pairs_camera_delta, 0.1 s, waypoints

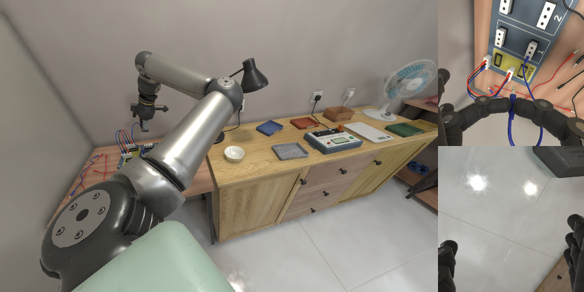R 482 553 197, 0 79 62, -71 -44 56, 126, tips 0 -75 145, 23 74 147, 0 74 147, -23 74 147. L -360 -88 685, -46 59 66, 40 80 -44, 1, tips 0 12 129, 23 -78 145, 0 -7 131, -23 -78 145. Base. Head 45 38. Camera 552, 0 -79 -62

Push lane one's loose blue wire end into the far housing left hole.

R: position x=-1 y=+0 z=+0 rotation rx=+0.0 ry=+0.1 rz=+0.0 | L: position x=-15 y=+1 z=+67 rotation rx=-11.0 ry=+14.7 rz=+24.4 grip=-1 thumb thumb_x=+0 thumb_y=-14 thumb_z=-10 index index_x=+0 index_y=+0 index_z=+0 middle middle_x=+0 middle_y=+22 middle_z=-18 ring ring_x=+0 ring_y=+0 ring_z=-1 | base forward=+0 left=+0 turn_left=+0.0 | head pan=-0.3 tilt=+0.0
